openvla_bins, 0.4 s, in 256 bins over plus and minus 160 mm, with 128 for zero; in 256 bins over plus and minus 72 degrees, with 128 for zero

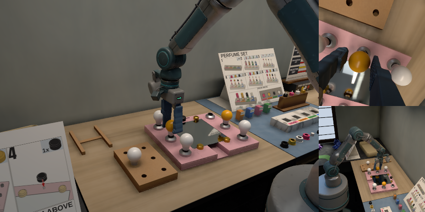R 30 67 948, -4 92 39, -53 -35 77, 54. Base. Camera 514, 4 -92 -39

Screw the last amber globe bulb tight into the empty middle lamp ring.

120 134 114 131 44 92 154 128 128 128
